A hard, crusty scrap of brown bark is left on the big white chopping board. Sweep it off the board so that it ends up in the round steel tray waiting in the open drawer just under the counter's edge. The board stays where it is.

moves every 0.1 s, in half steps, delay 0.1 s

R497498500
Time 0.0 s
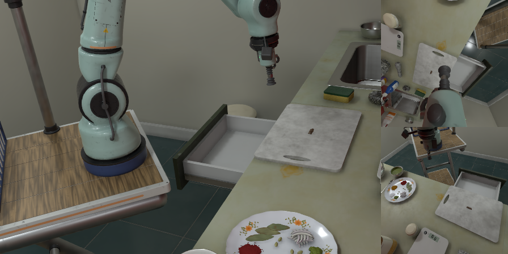C528 R537621516510599492401509486040e457513516

R500500510503508498500
R504506525509518496500
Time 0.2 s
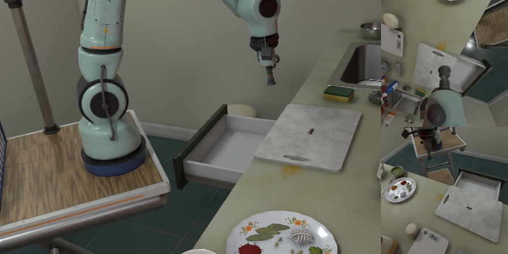C528 R537621517511599493401510488040e457514516

R507510532514524495500
R508510537515530494500
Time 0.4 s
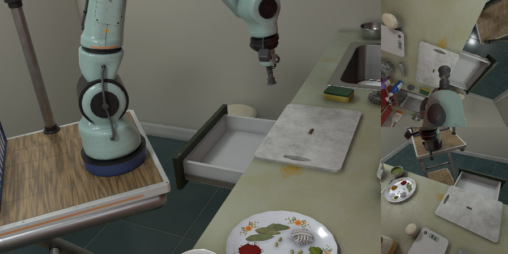C528 R538622520512599496401511495040e458514516

R506508538515532494500
R506506538515530494500
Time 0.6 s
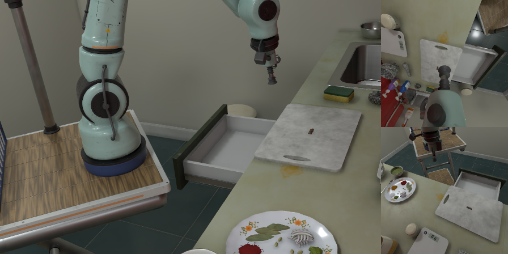C528 R539624524514599500401514508040e459514517

R508506537516530495500
R506506535516530495500
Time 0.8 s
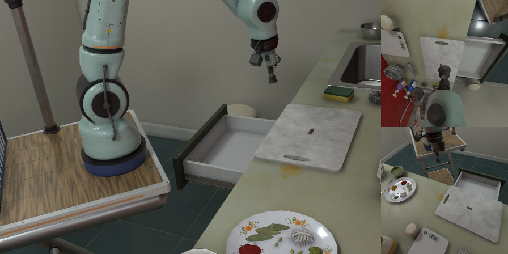C528 R540624528516599504403515520040e460514518

R505506536516530495500
R505506536518532497500
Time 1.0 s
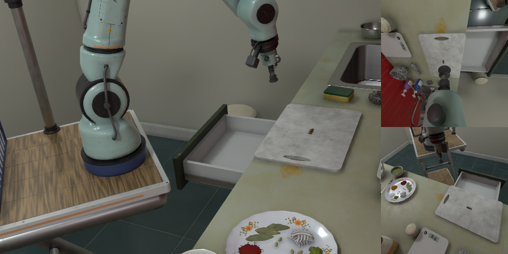C528 R541625532519598508407515532040e461515519

R504506535516532498500
R502504533516530498500
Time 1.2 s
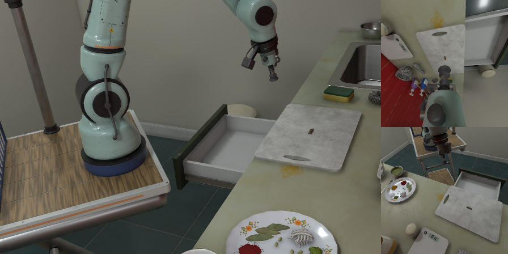C528 R541626536521597512412513545040e462515520

R504504535516530498500
R504504535516530498500
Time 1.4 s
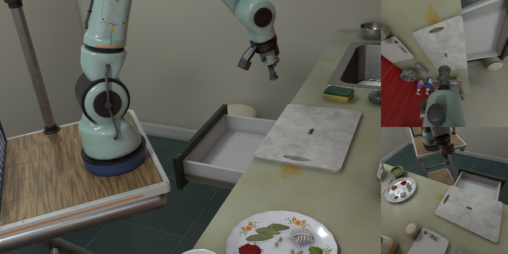C528 R542627540523596515418511556040e462516521

R502504533516530498500
R503504530516530501500
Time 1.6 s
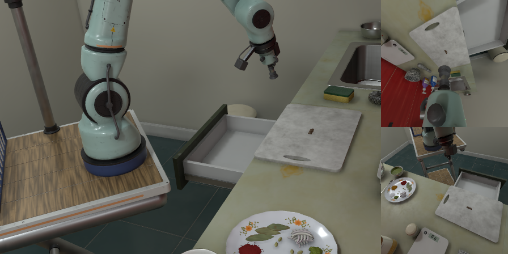C528 R543628544526595518425508566040e463516523

R503504530516530501500
R503504530517532500500
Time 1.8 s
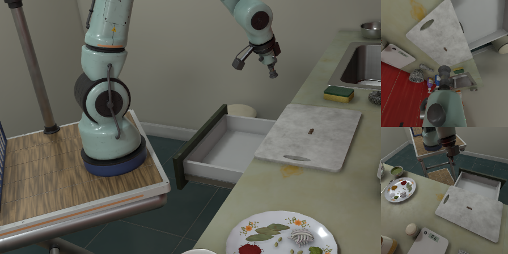C528 R543629548528594521436502576040e464517525

R501504532517532500500
R500504530516530501500
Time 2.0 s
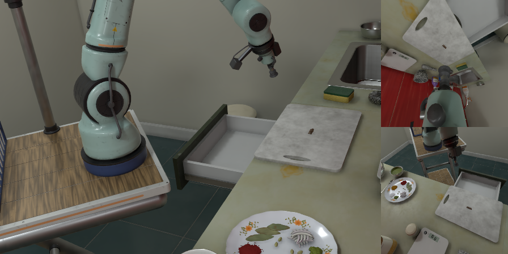C528 R544629551530593523443498582040e464517526

R500504530516530501500
R502506529517530502500
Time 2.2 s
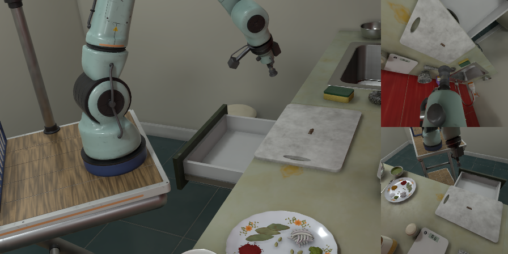C528 R544630554533591525453493588040e464517527

R500506527517530502500
R500504527516530501500
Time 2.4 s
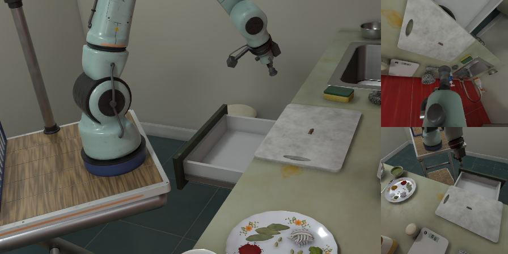C528 R544631558535590527464486592040e465518529

R498504527516530501500
R498506527517530502500
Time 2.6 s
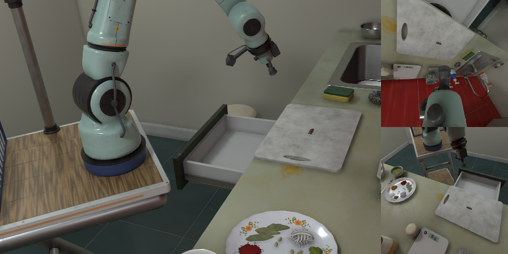C528 R545632561538588528475481595040e465518531

R499508526517530502500
R499508526517530502500
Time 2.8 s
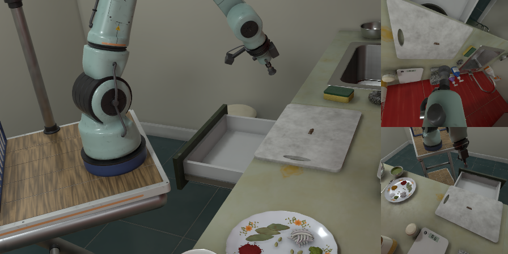C528 R545633564540587529487474596040e465519534

R498506524517530502500
R498506524517530502500
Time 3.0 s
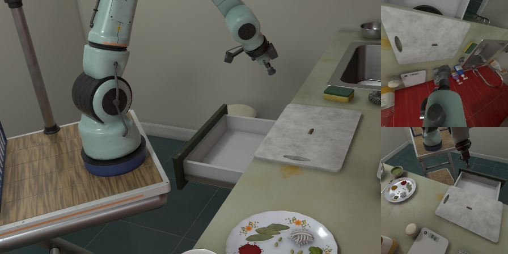C528 R545634567543585529499468595040e465520536

R498508524517530502500
R498508521517530502500
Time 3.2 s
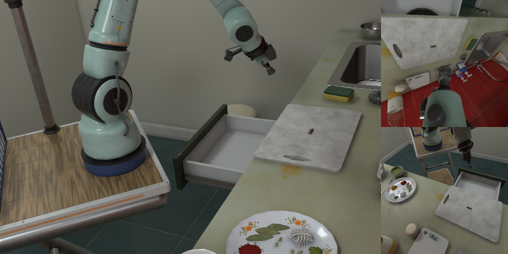C528 R545635569545584530510462592040e465521538

R496508521517530502500
R496510521517530502500
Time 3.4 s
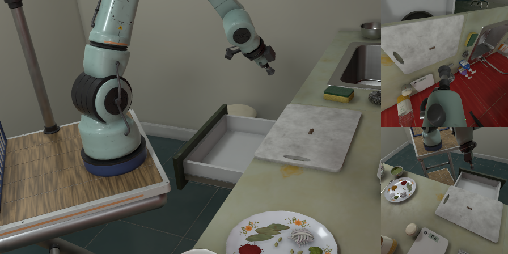C528 R545636572548583530521456587040e466522541

R497510520518530501500
R494512519518530501500
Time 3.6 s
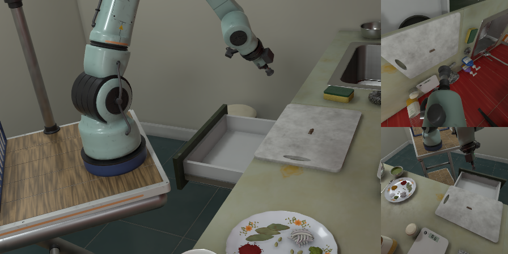C528 R544638575552581529534449579040e466523544

R494512519517530502500
R494512519517528502500
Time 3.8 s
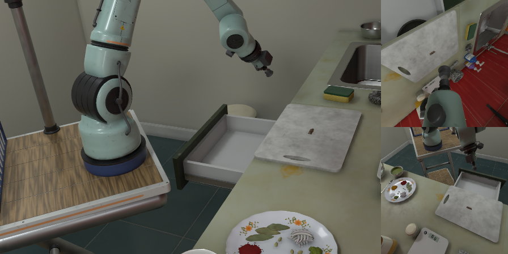C528 R544639576553579529541446573040e467524545

R496512518518528501500
R495514516518530501500
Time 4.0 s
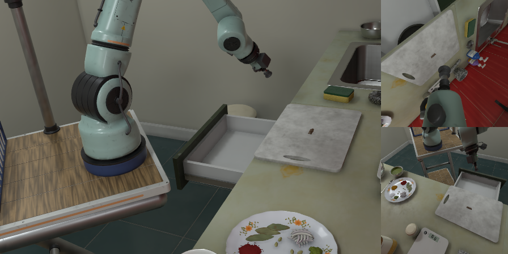C528 R544641579556578528549442565040e467525547

R495514516518530501500
R492516516518530501500
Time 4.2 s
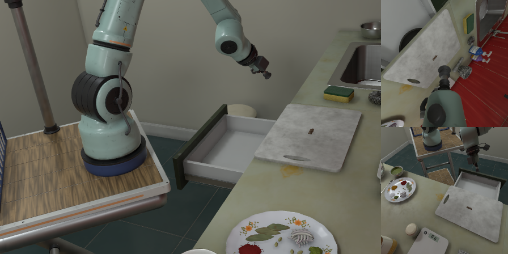C528 R543643581559576526558437551040e470526548

R491518514518530501500
R494518515517528500500
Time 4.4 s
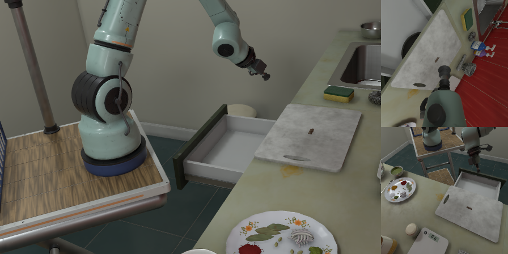C528 R543645582561575525563435542040e471527548

R494518515517528500500
R491520512520530500500
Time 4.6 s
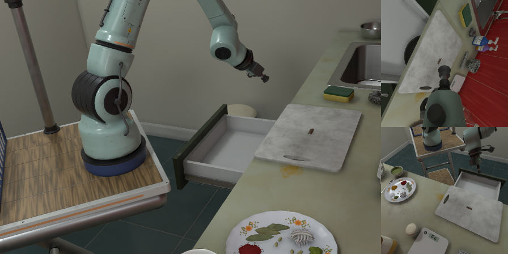C528 R542647584564573523567432531040e473529549

R490520513519530498500
R490522513519528498500
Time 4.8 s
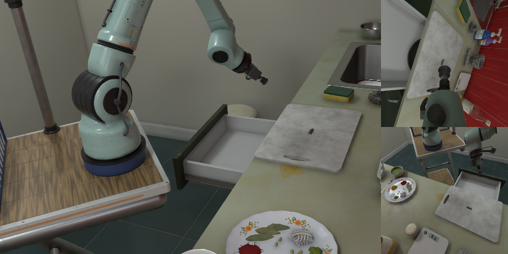C528 R542649586567572521570430517040e475530550

R490524513519528498500
R490526510519528498500
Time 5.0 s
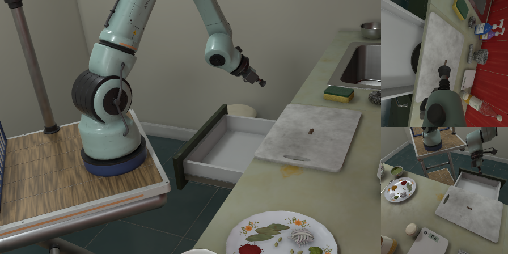C528 R541652587569570518570429504040e478533552

R489526508520528497500
R489526508520530497500
